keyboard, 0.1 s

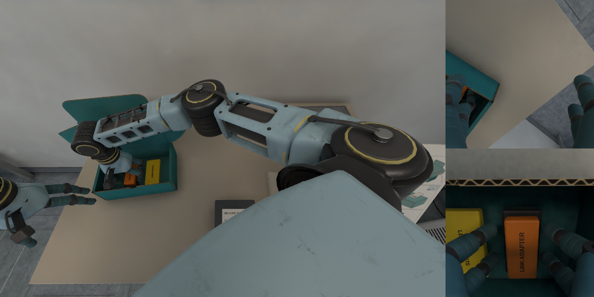R -322 575 255, 0 100 0, -99 0 -16, 47, tips 19 -32 131, 19 32 131, -19 32 131, -19 -32 131. L -386 439 93, 0 100 0, -72 0 -70, 112, tips 19 66 131, 19 -66 131, -19 -66 131, -19 66 131. Base. Head -40 57. Camera 608, 0 84 54, 100 0 0

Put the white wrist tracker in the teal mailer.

R> r7 z4 thumb 0 -3 0 index 0 3 0 middle 0 3 0 ring 0 -3 0
